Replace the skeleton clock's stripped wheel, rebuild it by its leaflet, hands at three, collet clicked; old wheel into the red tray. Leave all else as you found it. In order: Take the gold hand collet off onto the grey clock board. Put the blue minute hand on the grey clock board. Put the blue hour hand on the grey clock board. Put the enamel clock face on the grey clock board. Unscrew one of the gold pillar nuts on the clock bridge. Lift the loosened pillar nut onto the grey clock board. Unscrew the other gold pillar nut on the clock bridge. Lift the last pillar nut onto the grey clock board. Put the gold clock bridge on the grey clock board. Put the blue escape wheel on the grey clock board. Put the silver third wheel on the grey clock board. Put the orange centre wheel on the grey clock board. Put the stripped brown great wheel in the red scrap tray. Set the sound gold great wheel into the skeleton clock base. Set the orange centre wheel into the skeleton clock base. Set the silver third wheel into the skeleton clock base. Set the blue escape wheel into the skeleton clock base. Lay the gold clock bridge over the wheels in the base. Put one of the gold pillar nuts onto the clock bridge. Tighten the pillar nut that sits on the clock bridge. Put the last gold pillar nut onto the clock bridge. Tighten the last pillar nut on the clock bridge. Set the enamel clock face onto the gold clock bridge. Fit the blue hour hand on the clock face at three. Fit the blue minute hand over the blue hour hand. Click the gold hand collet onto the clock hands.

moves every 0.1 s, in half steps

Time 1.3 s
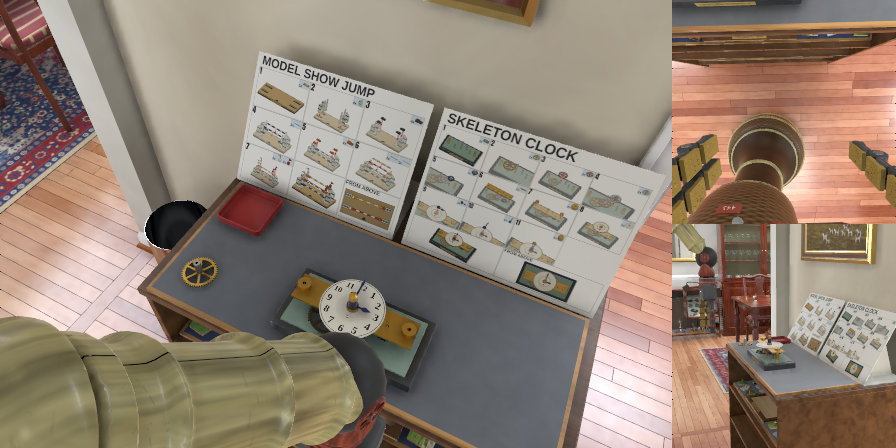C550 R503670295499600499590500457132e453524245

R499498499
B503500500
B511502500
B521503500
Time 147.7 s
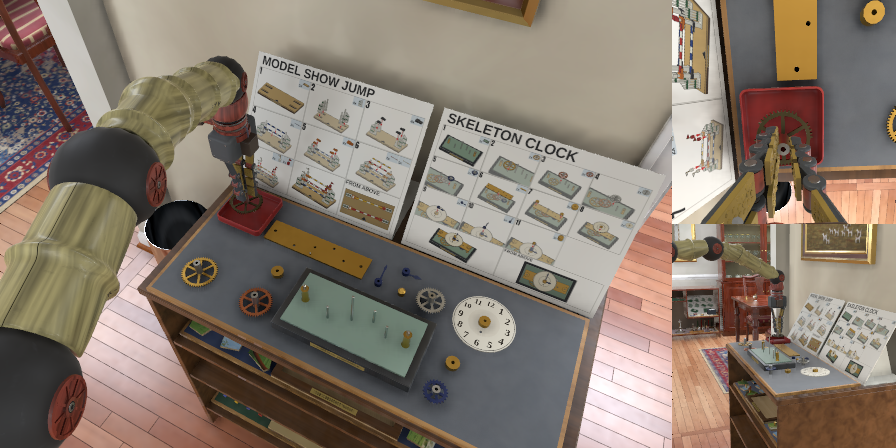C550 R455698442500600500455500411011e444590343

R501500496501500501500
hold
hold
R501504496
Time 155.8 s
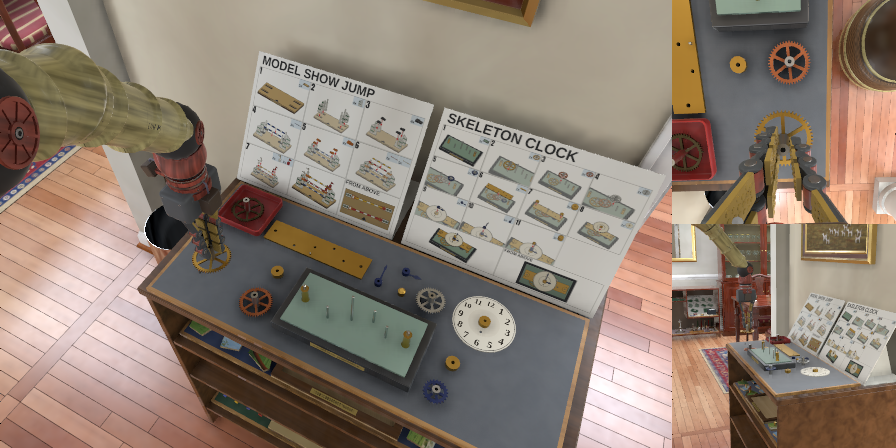C550 R447686394500600500455500411012e440548313

R596482456
R595484455
R595482455
R596482453
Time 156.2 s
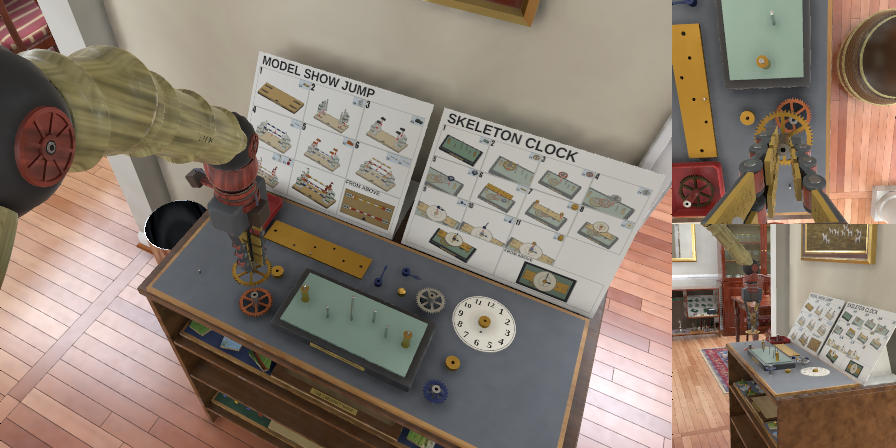C550 R468683385499600500455500411012e450544307

R595484455
R595486455
R593484456
R587488461
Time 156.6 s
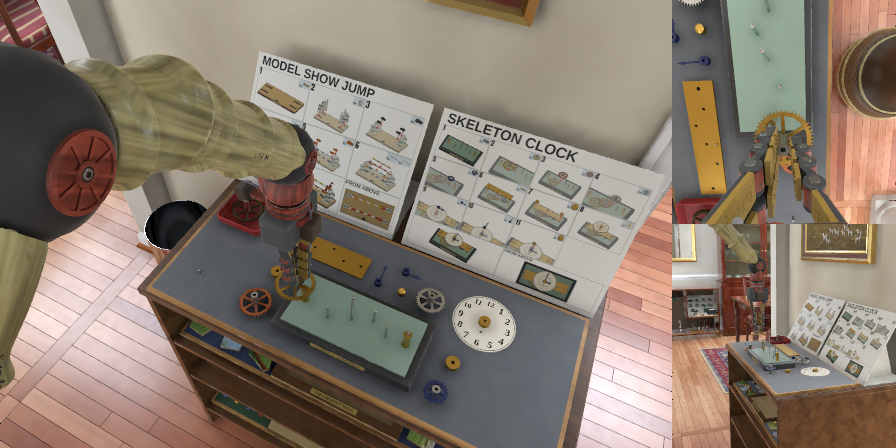C550 R486680377499600500455500411012e459541301

R572496464
R549516474
R528532485
R511534494
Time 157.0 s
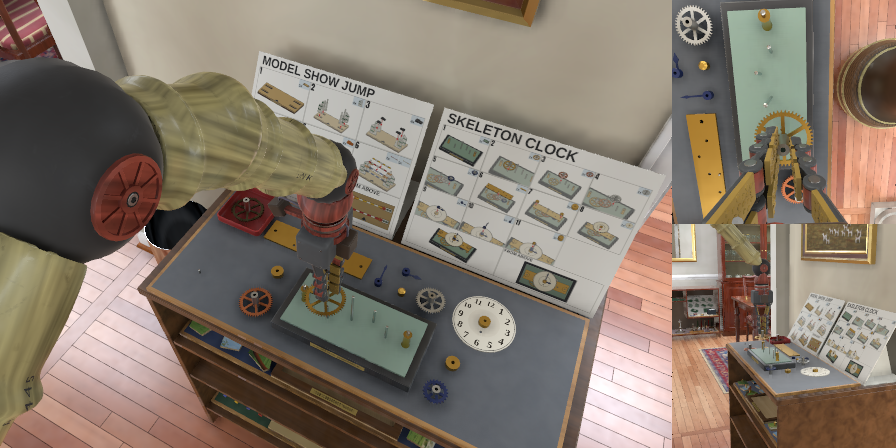C550 R500683370499600500455499411012e465543300

R503522500
R499508499
hold
hold
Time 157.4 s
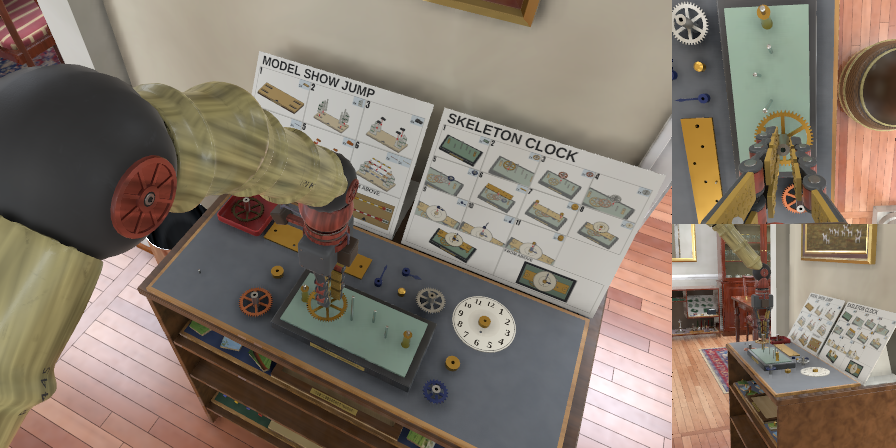C550 R500687370500600500455500411012e465545302

hold
hold
R501500499
R500502497
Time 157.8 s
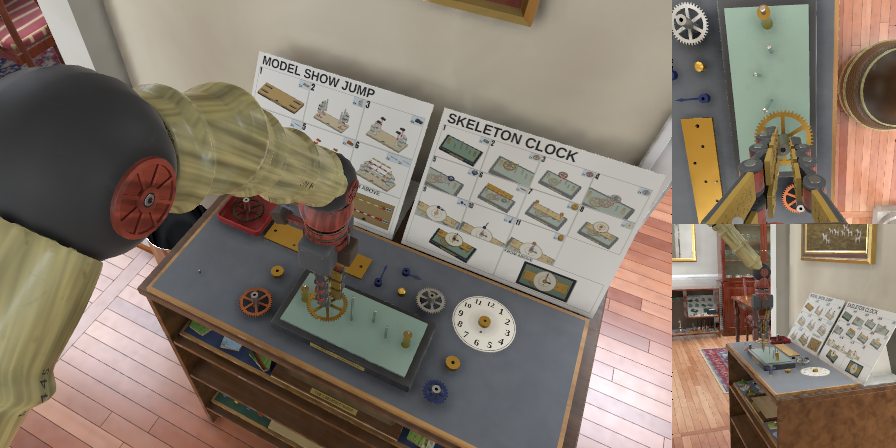C550 R500687371500600500455500411012e465545302

R500506497
R500506497
R500508497
R501508499
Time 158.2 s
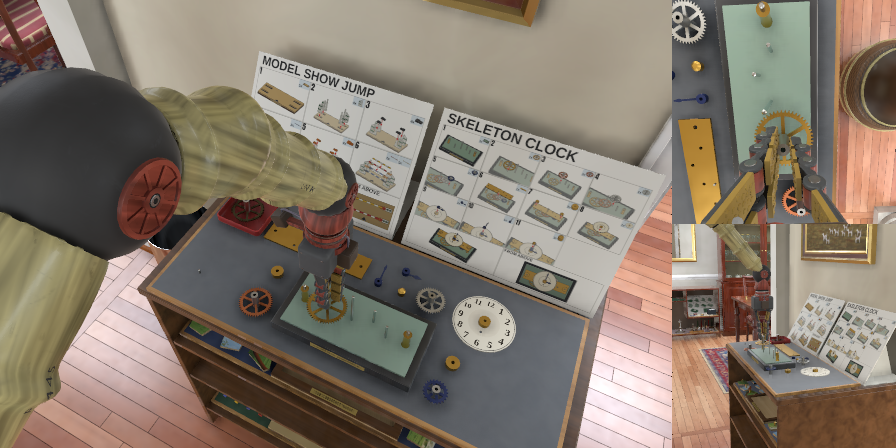C550 R500689371500600500455500411012e466546303

R501510496
R501508496
R500508497
R500508497
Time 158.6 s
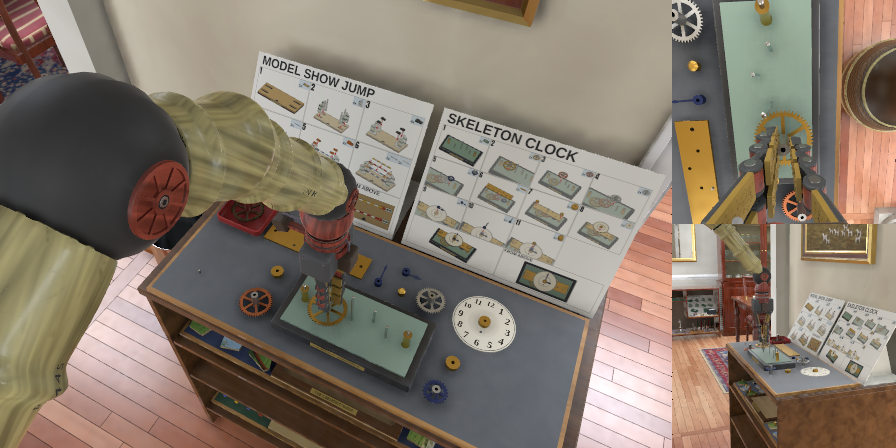C550 R500691371500600500455500411012e466547304

R500508497
R500508497
R500508497
R500508497
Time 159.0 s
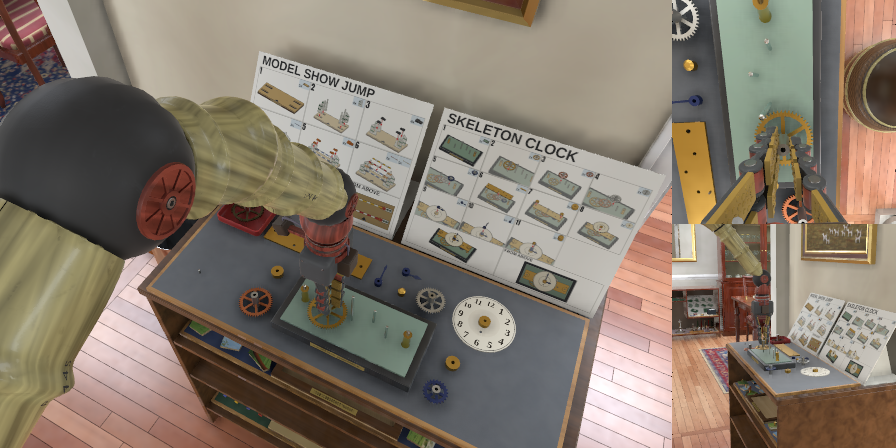C550 R500693371500600500455500411012e467549305

R500508497
R500508497
R500508497
R500508497
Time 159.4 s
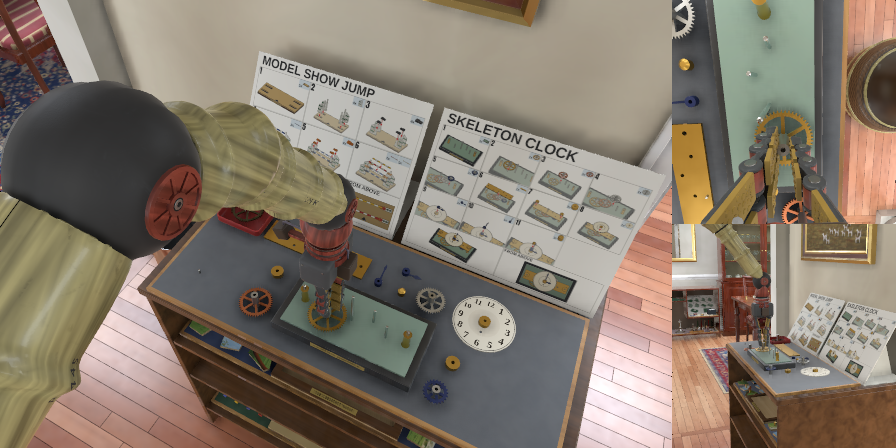C550 R500696371500600500455500411012e467550306

R500508497
R500508497
hold
hold
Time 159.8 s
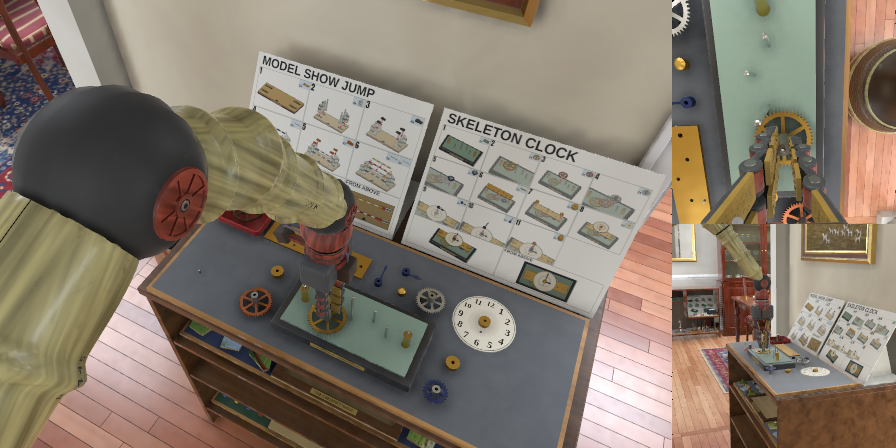C550 R500698371500600500455500411012e468551306

R500496497
hold
hold
hold
R500496497500500500516
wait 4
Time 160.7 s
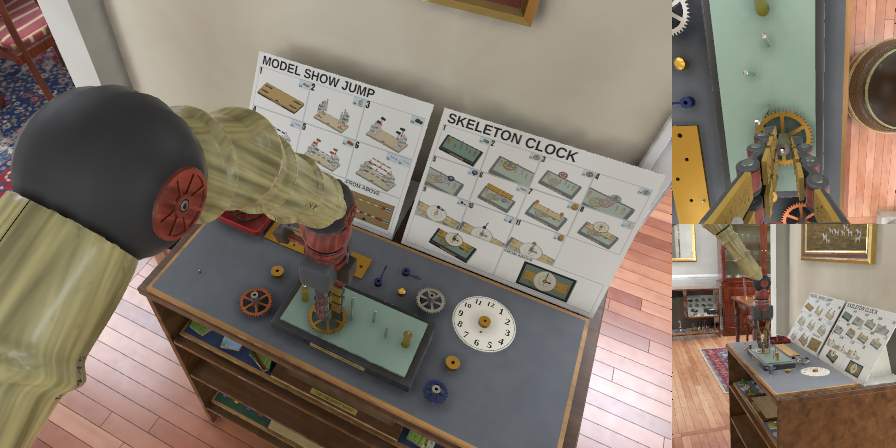C550 R500698370500600500455500411019e468551306

hold
hold
hold
R501490499
R501478499
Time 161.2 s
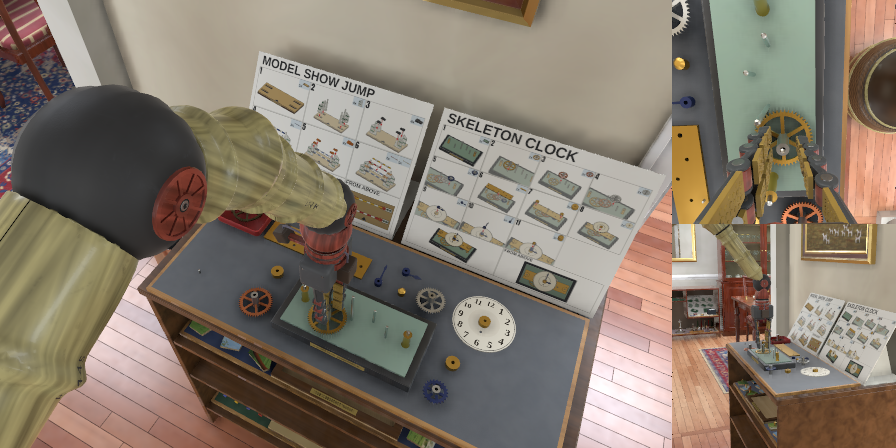C550 R500698370500600500455500411028e468551306

R499460499
R493442499
R476444502
R452464510
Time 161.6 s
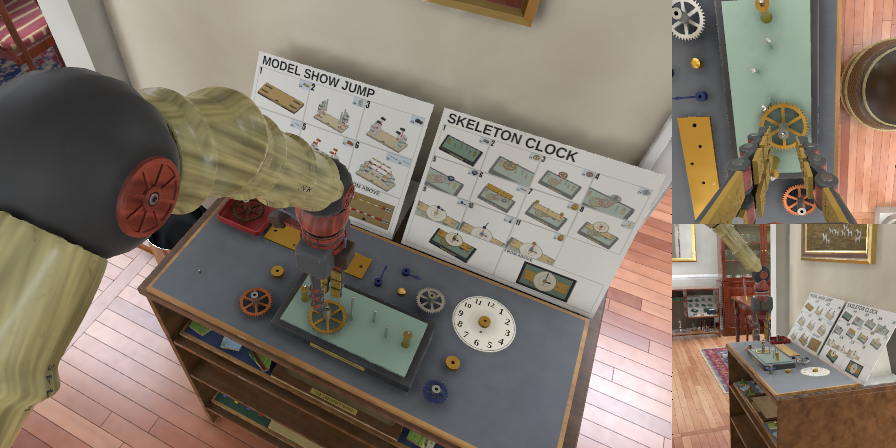C550 R499689371500600500455500411028e465545302

R426486521
R406500530
R399506531
R399508529
